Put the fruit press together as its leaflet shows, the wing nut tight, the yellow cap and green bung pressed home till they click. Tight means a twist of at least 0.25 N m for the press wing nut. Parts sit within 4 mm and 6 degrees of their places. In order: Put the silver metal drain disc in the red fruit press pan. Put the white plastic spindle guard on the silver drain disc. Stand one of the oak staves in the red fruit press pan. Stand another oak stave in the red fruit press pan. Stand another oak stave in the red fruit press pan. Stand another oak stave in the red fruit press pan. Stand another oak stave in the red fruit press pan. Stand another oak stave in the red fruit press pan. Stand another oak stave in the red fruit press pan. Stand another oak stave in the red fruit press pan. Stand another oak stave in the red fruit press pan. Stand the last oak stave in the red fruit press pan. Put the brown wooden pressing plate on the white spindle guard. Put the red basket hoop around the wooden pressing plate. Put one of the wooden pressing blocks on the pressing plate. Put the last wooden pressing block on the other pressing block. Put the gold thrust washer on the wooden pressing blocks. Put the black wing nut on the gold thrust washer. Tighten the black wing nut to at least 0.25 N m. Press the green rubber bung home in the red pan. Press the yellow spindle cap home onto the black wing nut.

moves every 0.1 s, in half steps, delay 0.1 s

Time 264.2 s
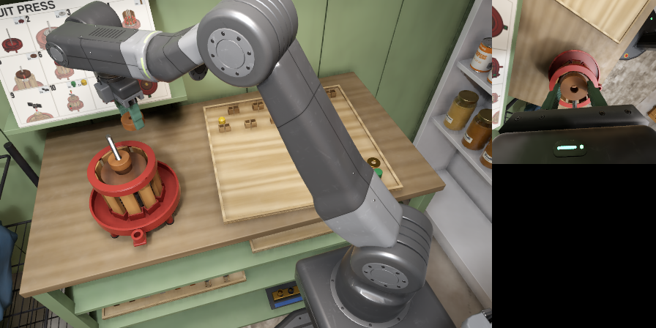C549 R427635407501600500569500428050e500556353

R448476451
R467492469
R486510485
R499516495
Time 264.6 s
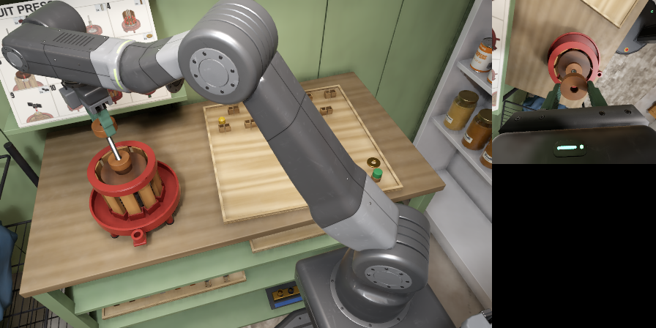C549 R416632398501600500569500428050e494559349

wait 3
R503498499
hold
R504498500
hold
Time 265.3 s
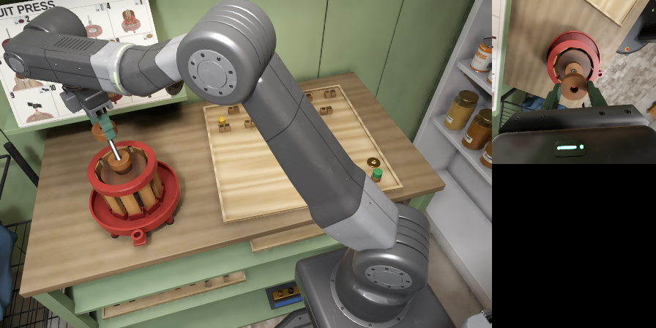C549 R416634397500600500569500428050e493559349

hold
hold
R504500498
R502502497
R502504497
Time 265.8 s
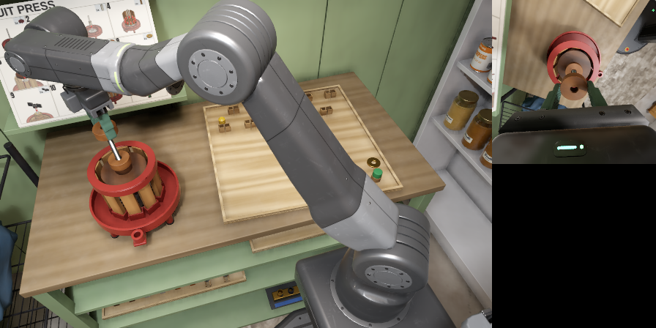C549 R416634398500600500569500428050e494559349

R502508497
R503510499
R503508499
R503508499
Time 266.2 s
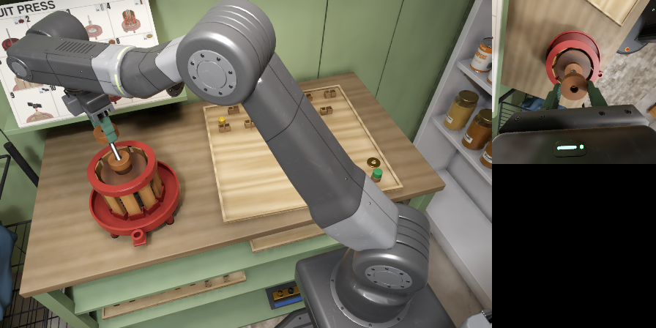C549 R416636397500600500569500428050e493559349

R503508499
hold
hold
R504502498
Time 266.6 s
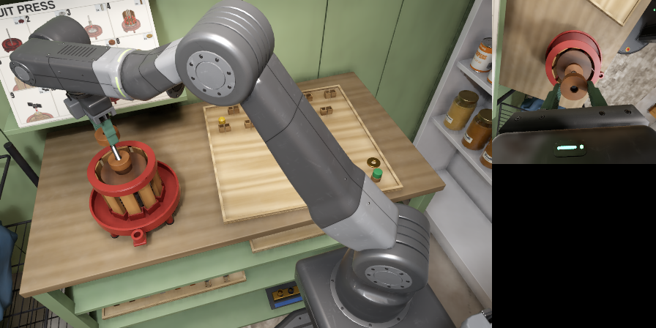C549 R416638397500600500569500428050e493560349

R504522498
R503544499
R501560498
R501566498
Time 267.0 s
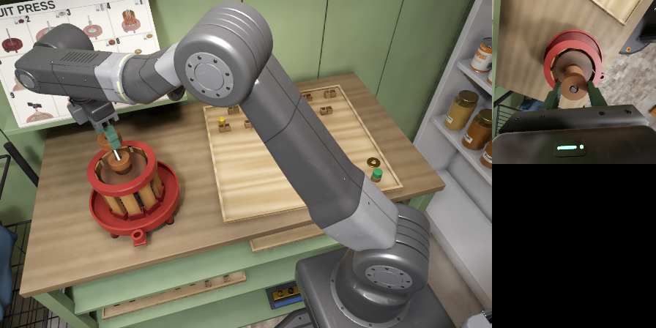C549 R416643397500600500569500428050e492560350

R503550499
R503528499
R504512498
hold
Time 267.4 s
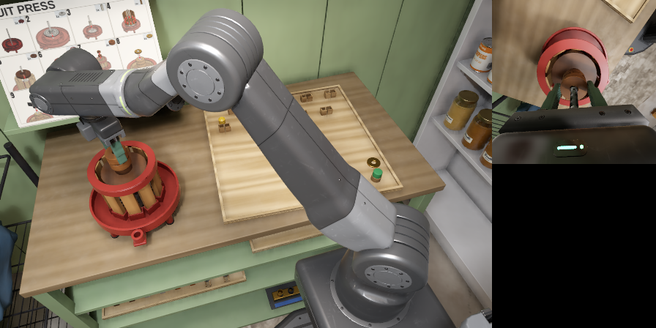C549 R416654397500600500569500428050e489563351

hold
hold
R503500499500500500516
hold
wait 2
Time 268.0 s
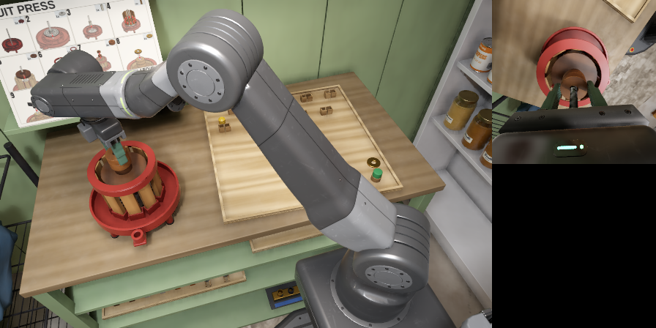C549 R416654397500600500569500428050e489563351

hold
R504498498
R504488498
R504470498
R520460502
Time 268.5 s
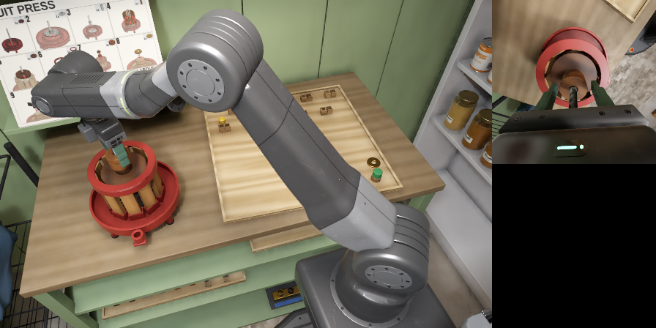C549 R416654397500600500569500428066e490563351

R547464507
R579476512500502500500
R605490518500504500500
R621500520500504500500
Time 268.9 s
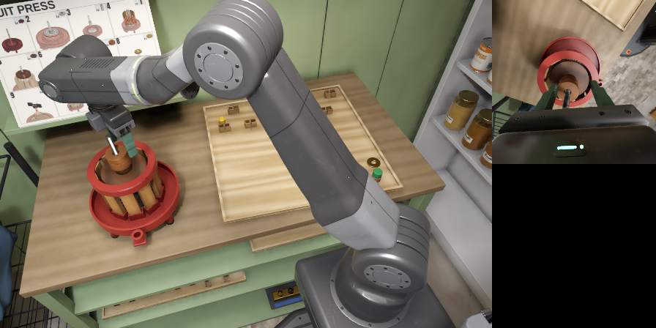C549 R425647399500600500569500428066e498556350

R625508520500504500500
R625514520500506500503
R624516522500506500500
R624518522500506500497
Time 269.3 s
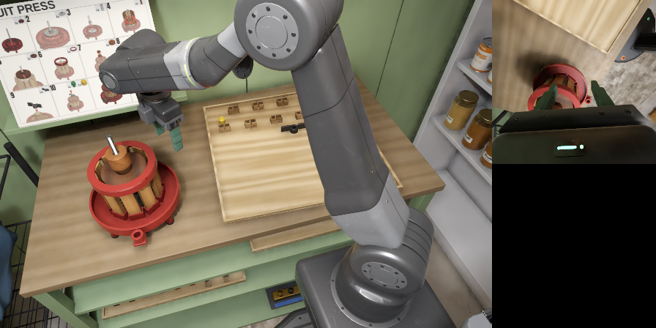C549 R452649403499600500566500425066e514547349

R625520520501506498500
R623520519501506498492
R622520521501506498500
R624522522501506498500
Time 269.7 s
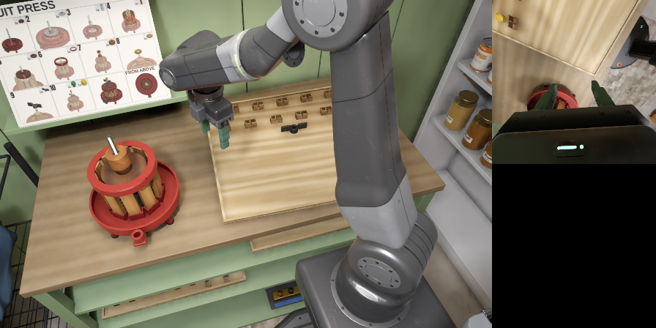C549 R479654408499600500563501422060e527542349

R622524521500506500500
R622526521500506500496
R622526521499506497500
R622526521499506497500
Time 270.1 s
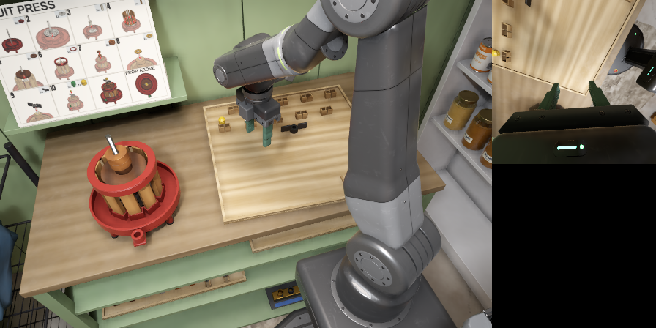C549 R506659413499600500559501419056e537539350

R621528523501506498500
R621530523501506498500
R620532522501506498500
R620534522501506498500
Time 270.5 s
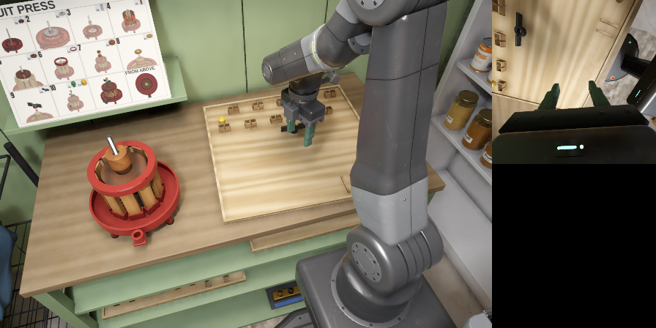C549 R533666417499600500555500417056e544540355

R620536522501506498500
R619540523501506498500
R617544522501504498500
R615550521501504498500
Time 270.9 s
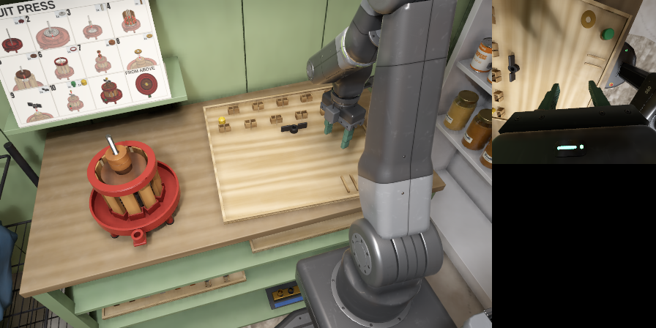C549 R559674422499600500551500414056e552542365

R611556521501504498500
R598564518
R583574516501502498500
R557570510
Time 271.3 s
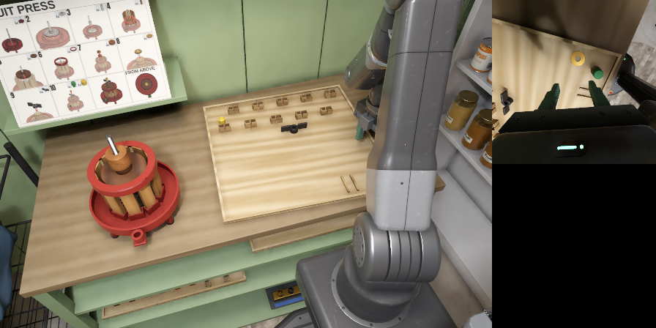C549 R583686426499600500549500413056e563550380

R526556506
R506534501
R500514500
hold
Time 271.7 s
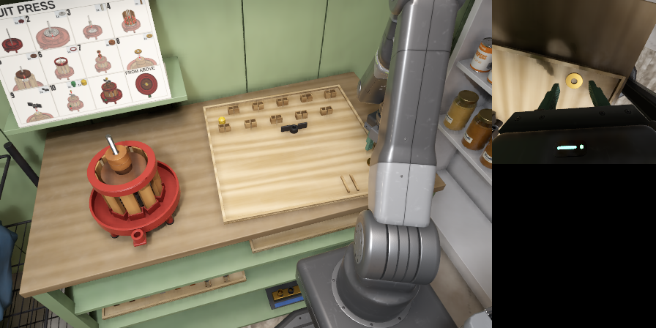C549 R591699428499600500548500412056e569558391

hold
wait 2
R498498496
R495498497
hold
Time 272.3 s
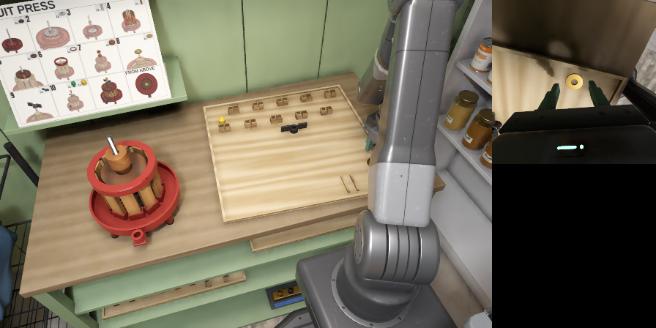C549 R590699427499600500548500412056e568558391

hold
hold
R499514497
R498528496
R498532496
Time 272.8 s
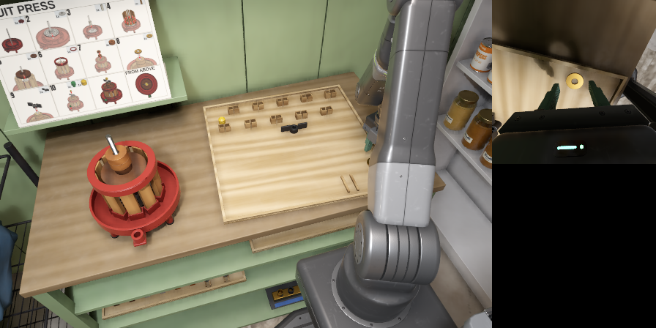C549 R590700427499600500548500412056e568559392

R499526497
R499514497
hold
hold
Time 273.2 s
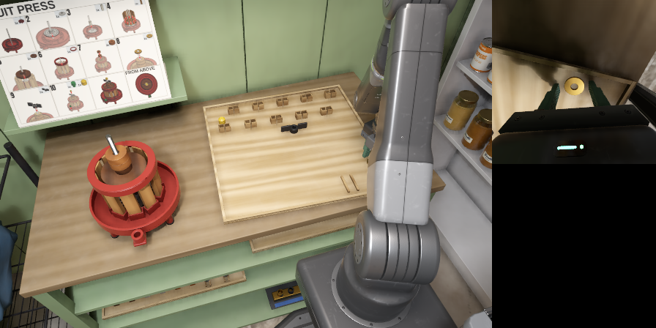C549 R590706427499600500548500412056e569563396

R499498497500500500460
R499500497500500500460
R499500497501500498460
hold
R499498497500500500500
R498498499500500500461
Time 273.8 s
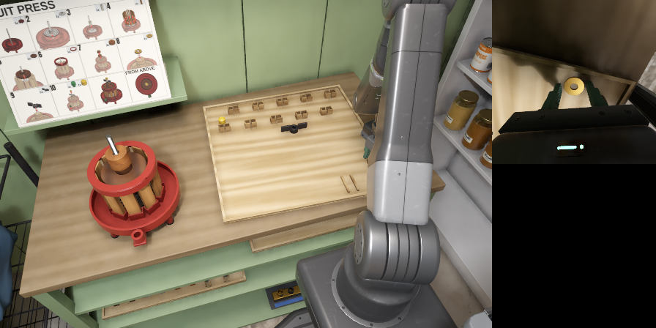C549 R590706427500600500548500413039e569563396

R498496499500500500500
R493484496
R482470494
R455456490
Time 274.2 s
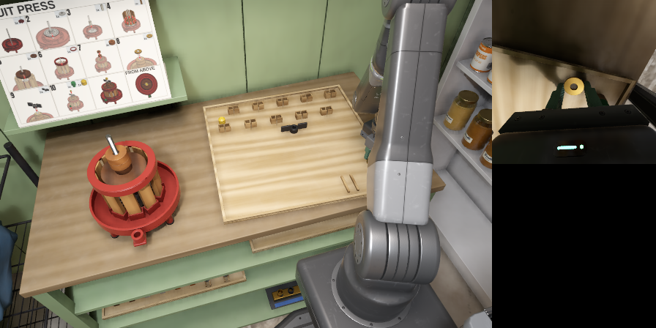C549 R589705427500600500548500413038e568562395

R425446486
R402442482500498500500
R392442478
R388442478
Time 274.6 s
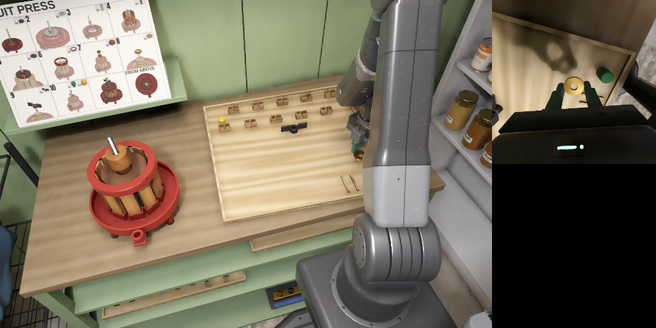C549 R574694425501600500549500413038e558553385

R386442477499498502500
R385444479
R385444479499498502500
R385444479
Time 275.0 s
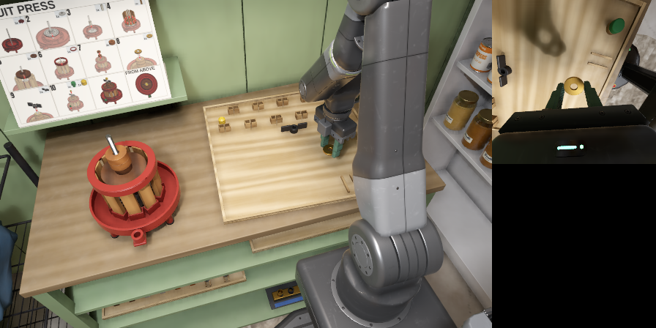C549 R550682420501600500550500413038e546545370

R385446479499498502500
R385446479
R385446479499498502500
R385448479
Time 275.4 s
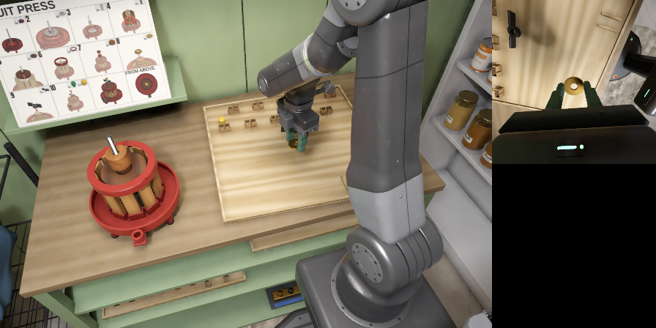C549 R524670416501600500551500414038e539541357

R384448480501498503500
R384448480499496502500
R385448479
R382448479499498502500
